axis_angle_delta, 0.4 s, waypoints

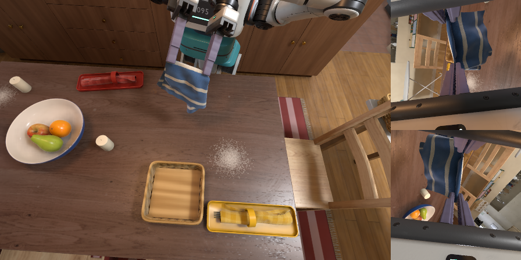R 473 10 358, 80 0 -60, 53 46 71, 10. L 442 113 315, 80 -1 -60, -53 -46 -71, 3. Base. Camera 845 215 754, -41 -13 -90, -34 94 2

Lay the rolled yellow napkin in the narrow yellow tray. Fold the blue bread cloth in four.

right position: 0.0 0.0 0.0; rotation: 0.26 0.16 -0.95 0.1; gripper: 0.5
left position: 0.0 0.0 0.0; gripper: 4.0
